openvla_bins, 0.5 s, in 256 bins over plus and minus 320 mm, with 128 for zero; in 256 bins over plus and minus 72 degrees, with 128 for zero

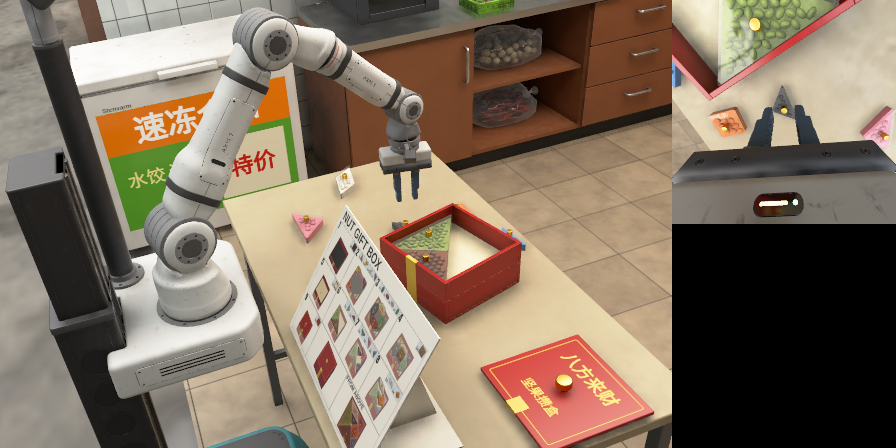R 165 -69 1616, 9 83 54, -98 16 -8, 27. Base. Camera 983, -9 -83 -55

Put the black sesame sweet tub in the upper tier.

128 132 148 128 128 128 63 128 128 128
